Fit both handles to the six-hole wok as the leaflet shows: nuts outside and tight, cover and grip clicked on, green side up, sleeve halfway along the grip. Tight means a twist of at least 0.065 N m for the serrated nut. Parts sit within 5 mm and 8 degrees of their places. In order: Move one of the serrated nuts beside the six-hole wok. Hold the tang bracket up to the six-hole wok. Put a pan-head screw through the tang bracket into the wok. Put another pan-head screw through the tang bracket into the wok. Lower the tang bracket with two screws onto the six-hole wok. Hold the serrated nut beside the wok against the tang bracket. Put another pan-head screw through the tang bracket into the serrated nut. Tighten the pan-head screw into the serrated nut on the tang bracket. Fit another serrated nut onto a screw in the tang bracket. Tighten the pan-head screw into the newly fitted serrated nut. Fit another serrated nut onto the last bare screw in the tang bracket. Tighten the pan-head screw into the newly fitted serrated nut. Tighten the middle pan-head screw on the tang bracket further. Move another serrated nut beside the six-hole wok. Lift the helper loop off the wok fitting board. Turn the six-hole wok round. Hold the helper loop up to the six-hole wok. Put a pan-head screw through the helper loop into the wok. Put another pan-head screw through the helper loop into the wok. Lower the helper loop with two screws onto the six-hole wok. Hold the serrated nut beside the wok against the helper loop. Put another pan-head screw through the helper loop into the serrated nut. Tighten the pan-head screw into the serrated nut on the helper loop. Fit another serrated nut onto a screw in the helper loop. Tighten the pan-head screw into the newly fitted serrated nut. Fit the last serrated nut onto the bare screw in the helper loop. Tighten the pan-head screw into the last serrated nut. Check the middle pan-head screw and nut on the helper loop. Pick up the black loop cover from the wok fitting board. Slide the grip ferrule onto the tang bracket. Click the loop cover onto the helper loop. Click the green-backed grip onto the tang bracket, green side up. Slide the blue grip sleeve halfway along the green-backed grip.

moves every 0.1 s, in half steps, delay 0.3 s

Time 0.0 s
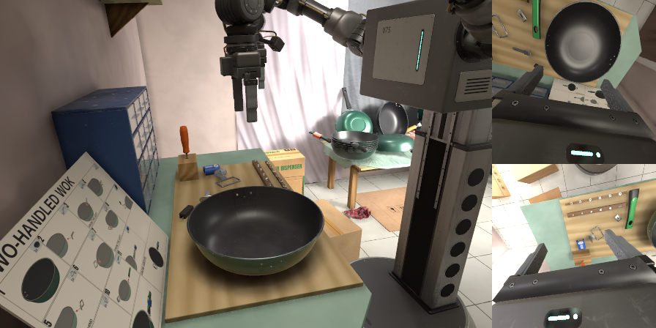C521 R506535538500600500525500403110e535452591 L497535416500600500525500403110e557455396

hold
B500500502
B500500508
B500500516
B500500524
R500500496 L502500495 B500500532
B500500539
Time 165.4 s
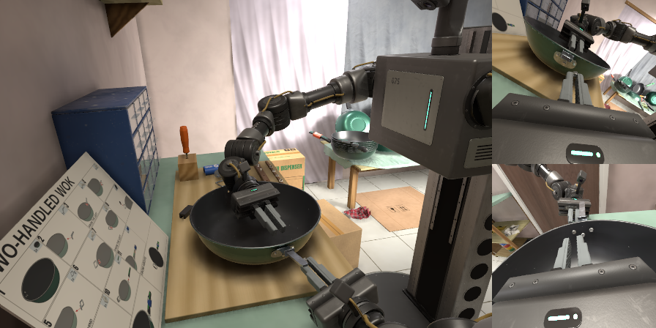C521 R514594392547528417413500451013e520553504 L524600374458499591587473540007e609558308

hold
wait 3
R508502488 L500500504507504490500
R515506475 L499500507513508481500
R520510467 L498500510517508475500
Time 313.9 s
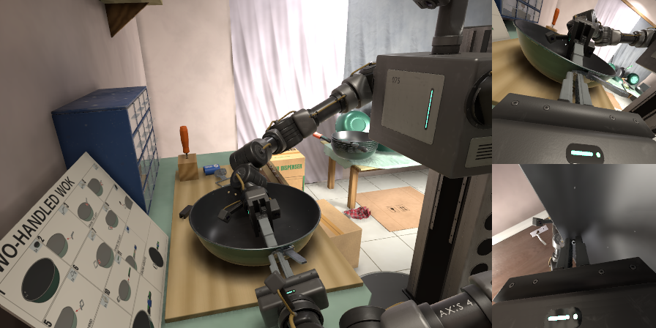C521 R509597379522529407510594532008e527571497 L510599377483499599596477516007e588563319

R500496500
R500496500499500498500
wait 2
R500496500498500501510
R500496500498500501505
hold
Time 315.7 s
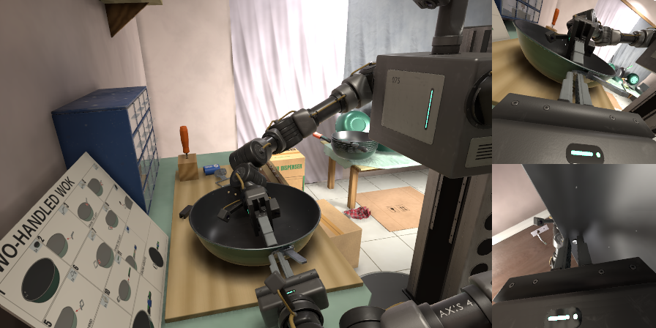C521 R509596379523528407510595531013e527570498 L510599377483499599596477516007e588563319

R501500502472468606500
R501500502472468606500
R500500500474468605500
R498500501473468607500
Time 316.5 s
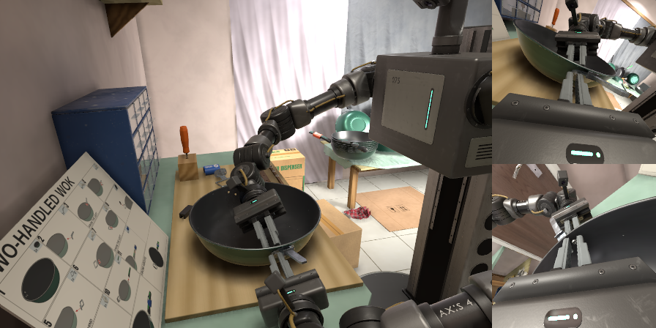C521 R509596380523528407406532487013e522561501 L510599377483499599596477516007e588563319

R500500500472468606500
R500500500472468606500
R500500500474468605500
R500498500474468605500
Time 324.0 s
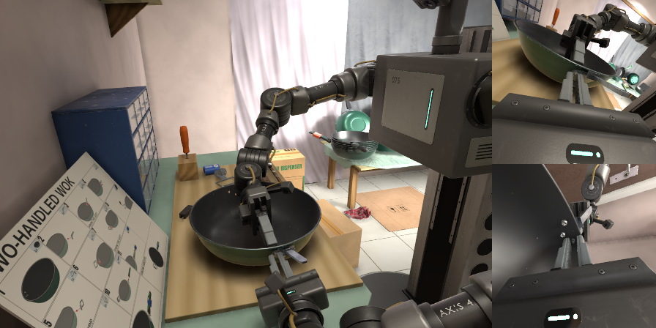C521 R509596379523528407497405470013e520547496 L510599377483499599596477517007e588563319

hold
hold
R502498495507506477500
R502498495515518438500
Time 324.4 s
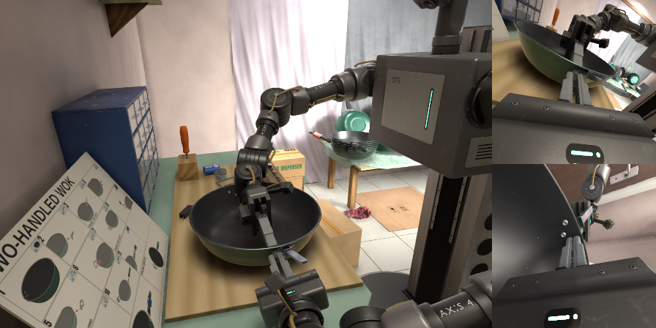C521 R509596379523528407497405470000e520547496 L510599377483499599596477517007e588563319

R502498495523528406500
R503498497526534393500
R503498497527534393500
R503498497527532393500
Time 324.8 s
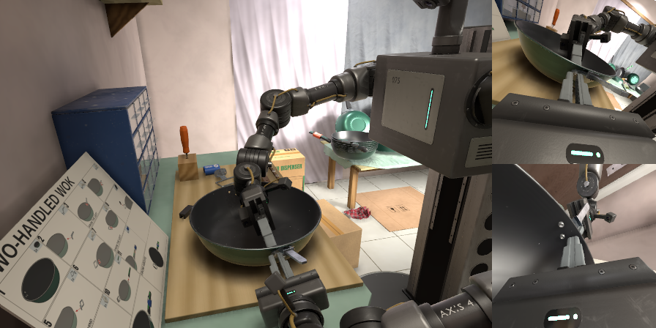C521 R509596379523528407470411465000e520548497 L510599377483499599596477517007e588563319

R503498497527532391500
R503498497528534390500
R503498497527534391500
R503498497527532391500
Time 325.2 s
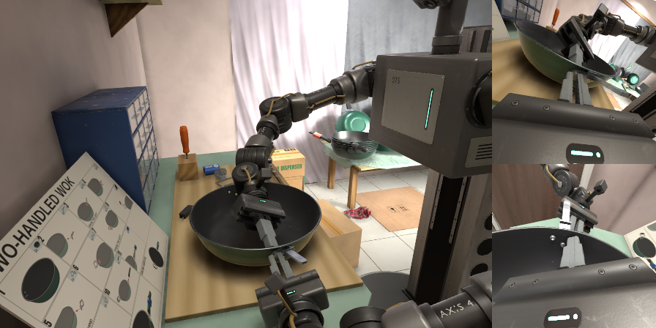C521 R509596379523528407413464467000e521554499 L510599377483499599596477516007e588563319

R505498496527532391500 L500500504
R505498496527532391500
R505498496527532393500
R503500497527532393500
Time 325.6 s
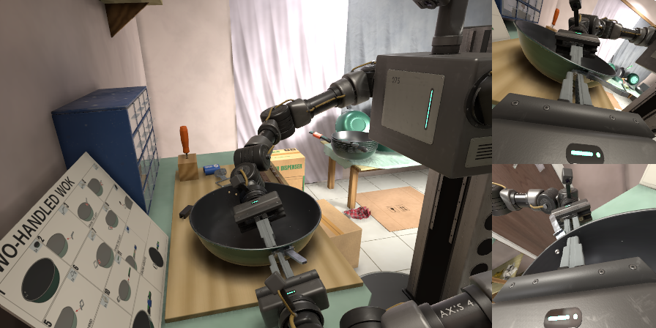C521 R509596379523528407409539490000e522560500 L510599377483499599596477516007e588563319

R503498497527532393500
R505498496527534391500
R505498496521526413500
R505498497511514453500
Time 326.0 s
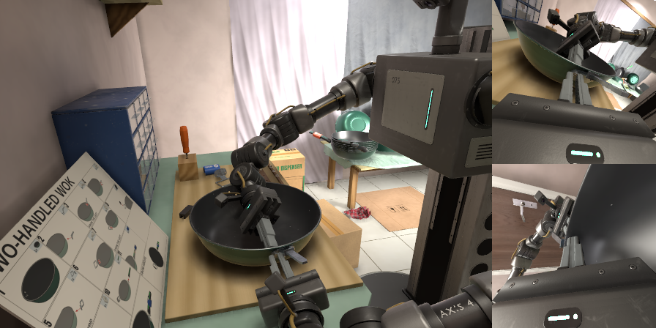C521 R509596379522528407460590518000e525566499 L510599377483499599596477516007e588563319

hold
hold
hold
R505498496499498498512
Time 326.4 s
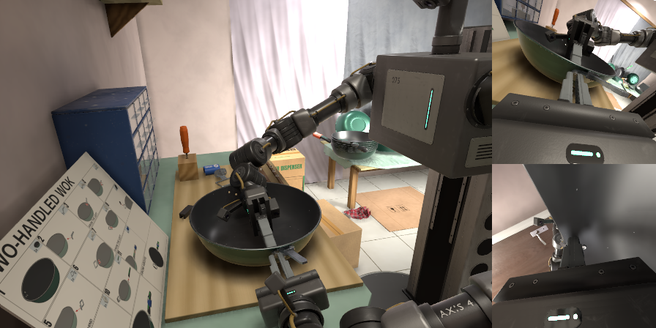C521 R509596379522529407509594531000e527570498 L510599377483499599596477516007e588563319

hold
hold
R504502498
R503502501
R502500504
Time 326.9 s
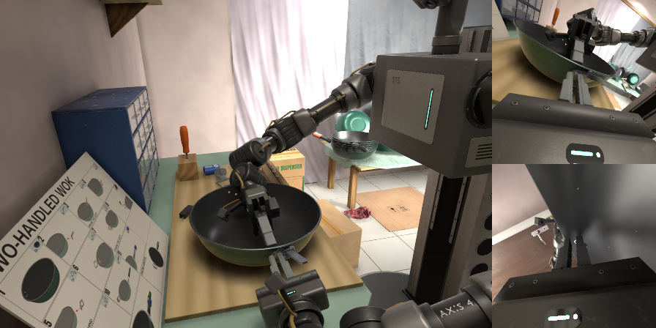C521 R509596379522528407510595531012e527570498 L510599377483500599596477516007e588563319

R502500504494494520500
R502498504484482560500
R501498502477472592500
R499498503474468605500
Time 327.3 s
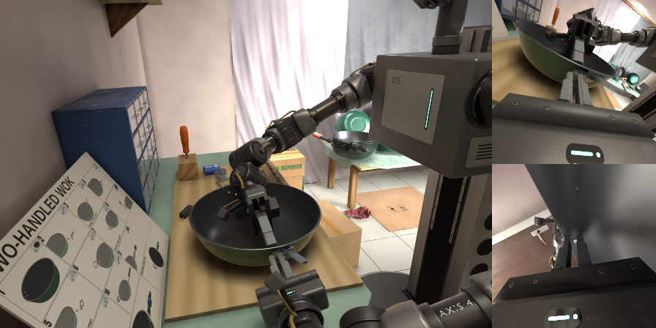C521 R509596379522528407509595531012e527570498 L510599377483500599596477516007e588563319

R501500502472468606500
R501500502472468606500
R499500503472468606500
R499500503474468605500 L499498503
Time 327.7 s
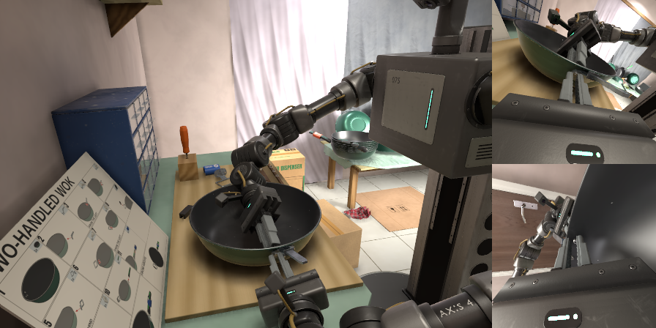C521 R509596379522528407446583512012e525566500 L510599377483499599596477516007e588563319

R501500502473468603500
R500498500472468606500
R500498500472468606500
R500500500474468605500
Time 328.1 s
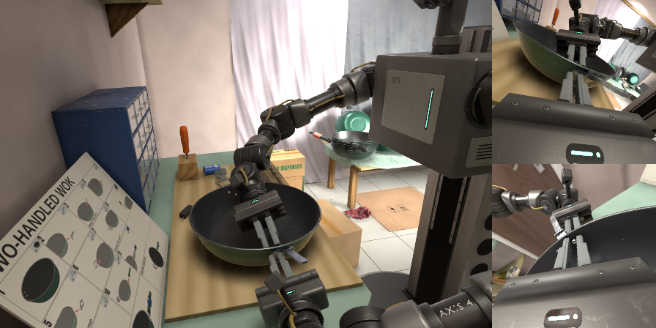C521 R509596380523528407404523484012e522561501 L510599377483499599596477516007e588563319

R500500500472468606500
R500500500473468603500
R501500502472468606500
R500498500473468607500
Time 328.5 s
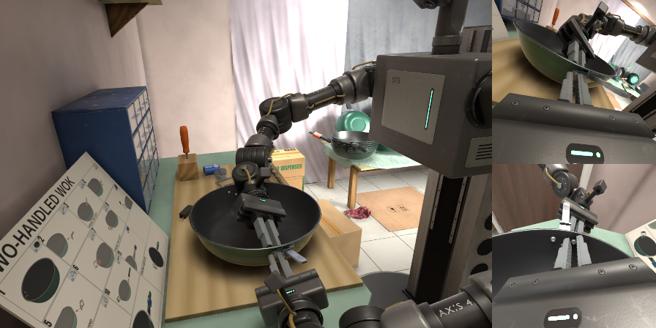C521 R509596379523528407421449465012e521554500 L510599377483499599596477516007e588563319

R502500499479474583500
R502500495489486543500
R504502494497496512500
hold
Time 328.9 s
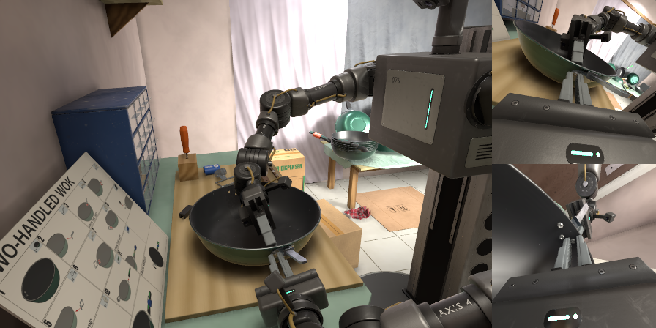C521 R509596379523528407485406468012e520549497 L510599377483499599596477516007e588563319

hold
hold
R502502495499500498488
hold
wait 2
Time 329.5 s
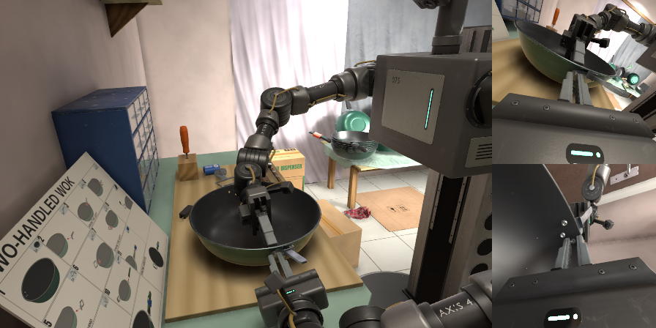C521 R509596379523529407497405470012e520547496 L510599377483500599596477517007e588563319

hold
hold
R504500494506508475500
R504500494517520437500
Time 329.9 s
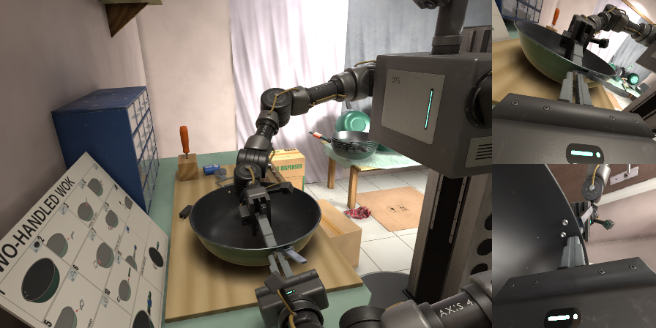C521 R509596379523528407497405470000e520547496 L510599377483499599596477517007e588563319

R504500494524528405500
R505500496527532393500
R505498496527534391500
R505498496527534393500
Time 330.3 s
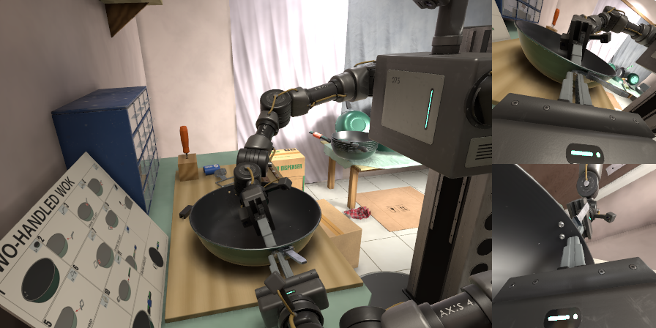C521 R509596379523529407470411465000e520548497 L510599377483499599596477517007e588563319

R505498496527532393500
R504498494527532391500
R504498494527534391500
R505498496528534390500
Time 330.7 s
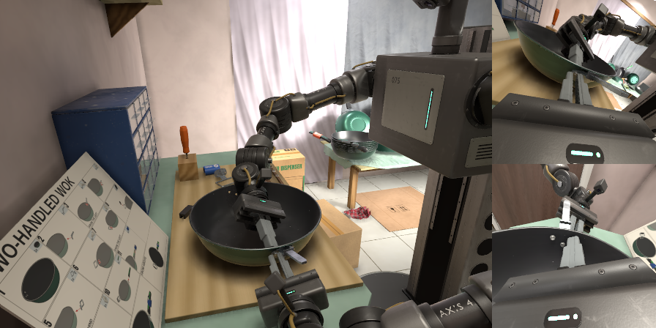C521 R509596379522529407413464468000e521554499 L510599377483499599596477516007e588563319

R505498496527532391500
R505498496527532391500
R505500496527534393500
R505500496527534393500
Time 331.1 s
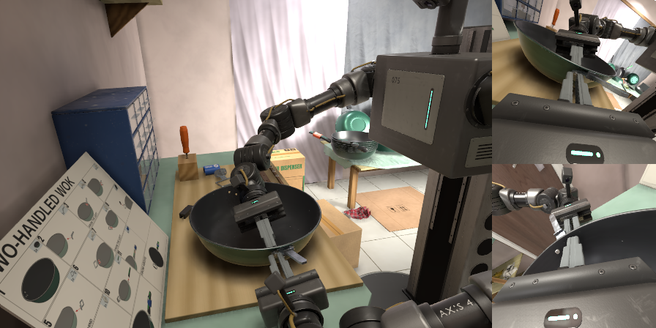C521 R509596379522529407406530487000e522560500 L510599377483499599596477516007e588563319

R505498496527532391500 L500498504
R505498496526532393500
R505498496520526416500
R505498496511514453500
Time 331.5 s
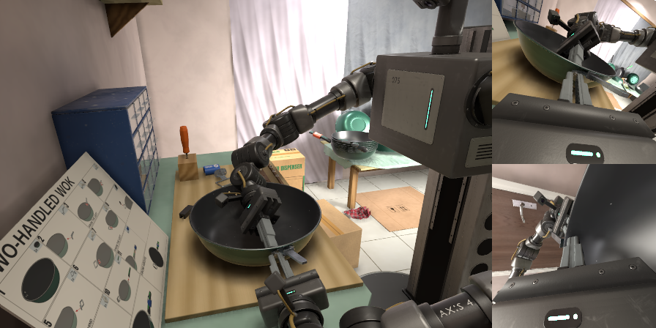C521 R509596379522529407461590519000e525566500 L510599377483499599596477516007e588563319

hold
hold
hold
R505498496498498501512
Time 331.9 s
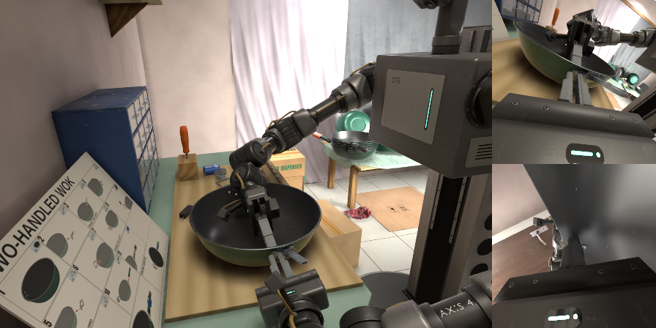C521 R509596379522529407510594532000e527571498 L510599377483499599596477516007e588563319

hold
R505498496499500498500
hold
L500498504
hold
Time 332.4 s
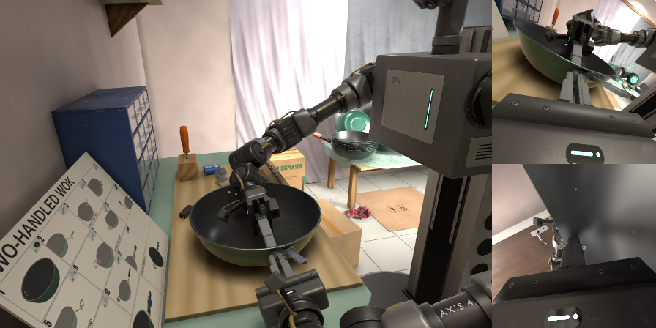C521 R509596379522528407509595531003e527570498 L510599377483499599596477516007e588563319

R504502498
R503500503
R502500504495492522500
R502500504485480562500
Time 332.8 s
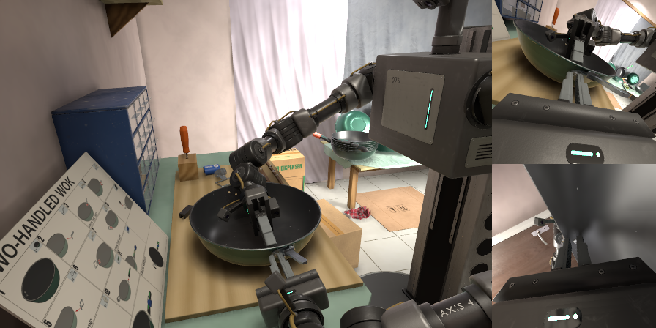C521 R509596379522528407510595531012e527571498 L510599377483500599596477517007e588563319

R501500502477472592500
R501500502473470603500
R498500501472468606500
R500498500472468606500
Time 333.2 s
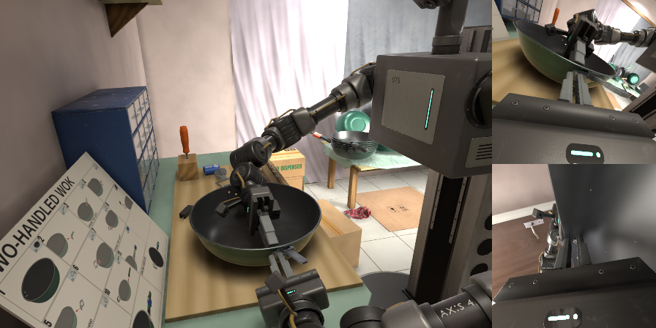C521 R509596379523528407481595524012e526569499 L510599377483499599596477516007e588563319

R498498501472468606500
R501500502472468606500
R501500502474468605500
R501500502474468605500
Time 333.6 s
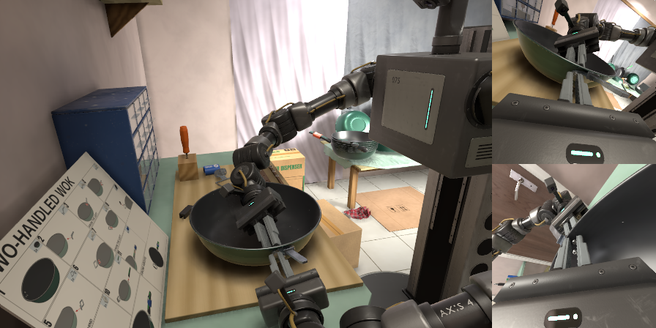C521 R509596379523528407418558498012e523564500 L510599377483499599596477516007e588563319

R501498502474468605500
R501500502473468603500
R500500500473468603500
R498500501472468606500
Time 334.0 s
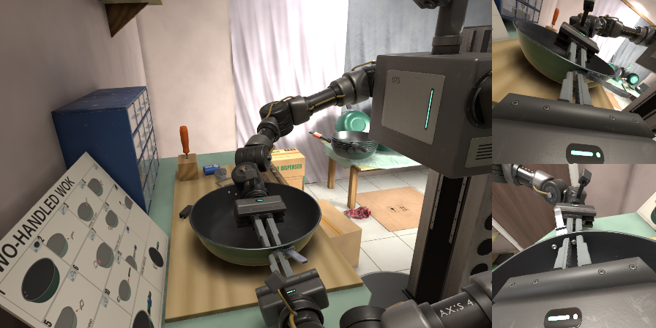C521 R509596379523528407405485472012e521557501 L510599377483499599596477516007e588563319

R500498500472468606500
R500498500472468606500
R501500497478474581500
R502500495489486543500
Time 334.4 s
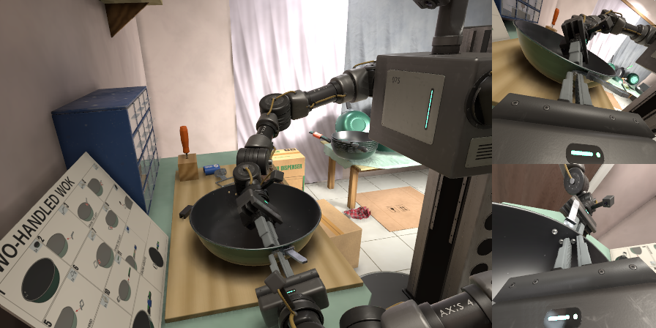C521 R509596379523528407450421464012e520551499 L510599377483499599596477516007e588563319

R504500494
hold
hold
R501500497499502498488
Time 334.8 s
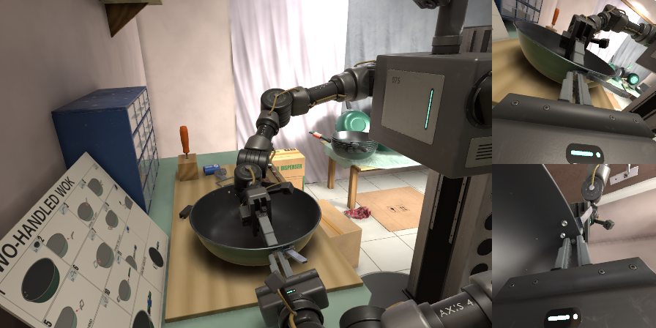C521 R509596379523529407497405470012e520547496 L510599377483499599596477516007e588563319

hold
hold
hold
R501496497505506478500
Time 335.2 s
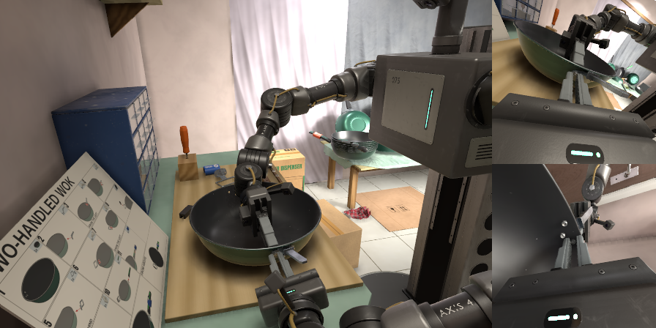C521 R509596379523529407497405470012e520547495 L510599377483499599596477516007e588563319

R501496497515518438500
R501496497524528405500
R501496497527534393500
R501496497527534393500
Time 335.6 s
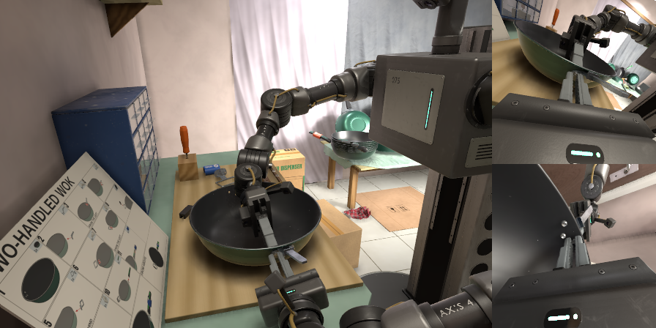C521 R509597379523529407487406468007e520547495 L510599377483499599596477516007e588563319

R501496497525534392500
R501498497527534391500
R501498497527534391500
R501496497527534393500
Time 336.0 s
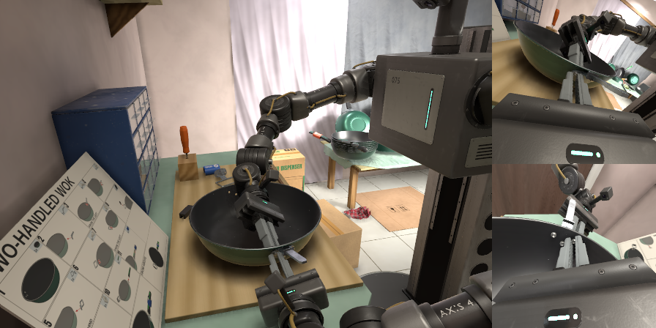C521 R509597379523529407423447464007e521552498 L510599377483499598596477517007e589563319

R501496497527534393500
R501496497527534391500
R501496497525532392500
R501496497527532391500
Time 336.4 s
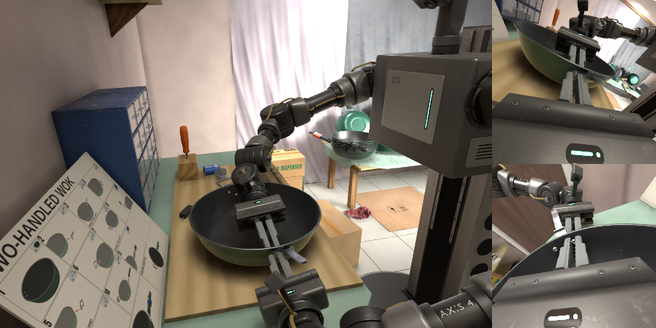C521 R509597379522529407404521483007e522559500 L510599377483499598596477517007e589563319

R501498497527534391500
R501498497527534391500
R502496499527534393500
R502496499521526413500
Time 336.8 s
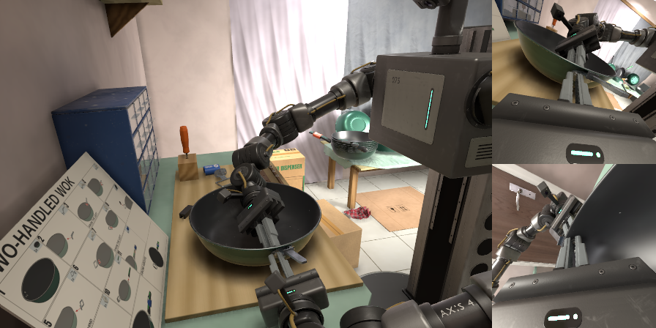C521 R509597379523529407444582512007e524565499 L510599377483499598596477517007e589563319

R502496499511514453500 L501500502
L501500502
hold
hold
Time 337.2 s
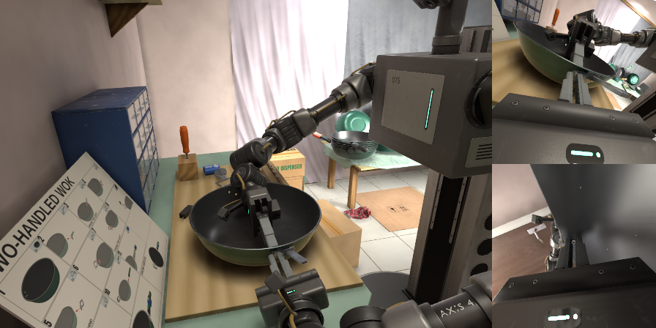C521 R510597379522529407507595531007e527570498 L510599377483499599596477517007e589563319

R499496498497500499510
R499496498497500499505
hold
R502498499
R501500502
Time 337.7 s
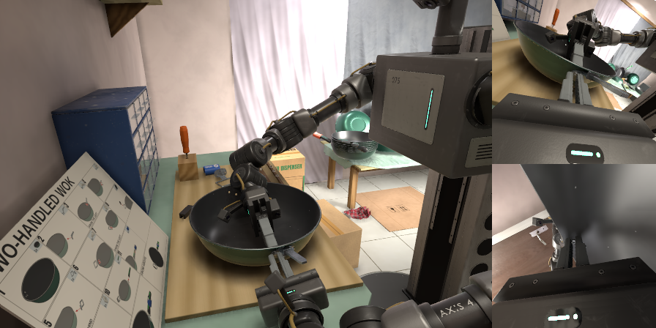C521 R509597378523529407510594531007e527570497 L510599377483499599596477517007e588563319

R501498506
R499498507495494522500
R498498505484482560500
R499498503477472592500
R501498502474468605500
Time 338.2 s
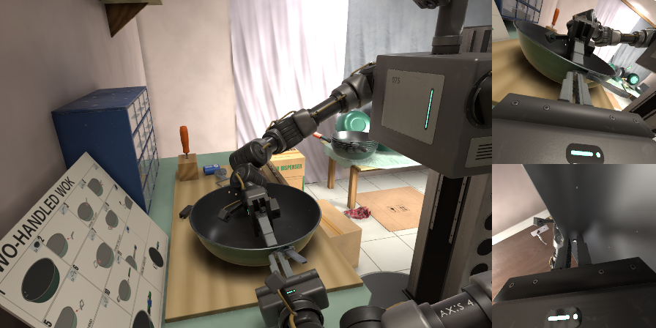C521 R509596379522528407510595531012e527571497 L510599377483499599596477516007e588563319

R501500502472468606500
R501500502472468606500
R499500503473468603500
R500500500472468606500
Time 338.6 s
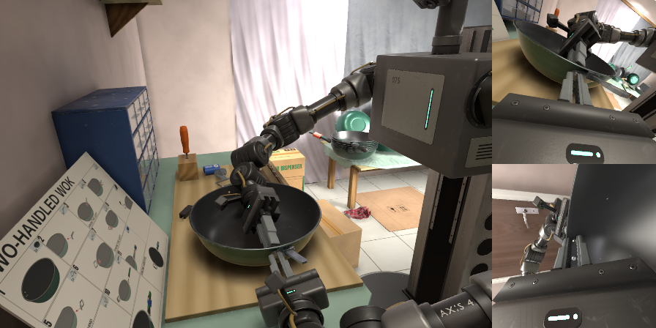C521 R509596379522529407454587516012e525566500 L510599377483499599596477517007e589563319

R500500500472468606500
R501500502474468605500
R501498502474468605500
R501500502472468606500
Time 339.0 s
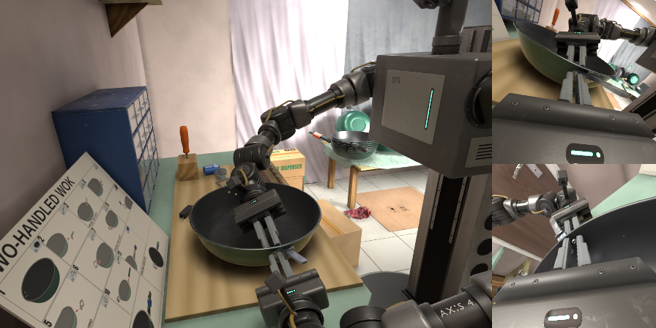C521 R509596379523528407406532487012e522561501 L510599377483499599596477516007e588563319

R500500500473468603500
R500500500474468605500
R500500500474468605500
R500500500472468606500
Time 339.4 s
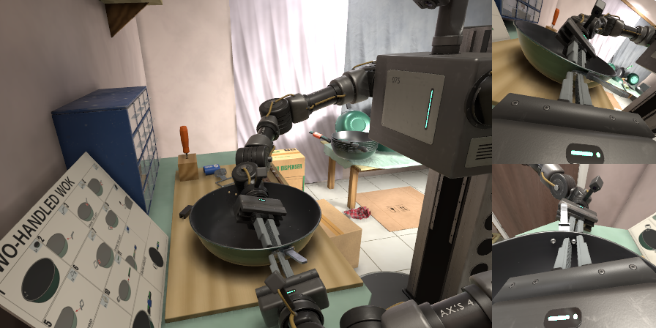C521 R509596379523528407416458467012e521555500 L510599377483499599596477517007e588563319

R499500498477474583500
R502502495487486543500
R504500494497496512500
hold
